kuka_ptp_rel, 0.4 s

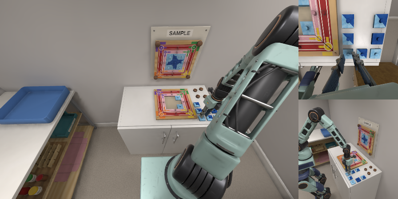R joints 40 37 5 113 -6 31 -46, 390 -261 854, -1 0 -100, 26 -97 -1, 29. Torso joints 378. Base. Camera -4 134 1509, 64 -1 -77, -2 -100 0

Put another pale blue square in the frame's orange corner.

PTP_REL {A1 -0.20, A2 2.17, A3 -0.31, A4 0.07, A5 -0.27, A6 -2.28, A7 0.19}
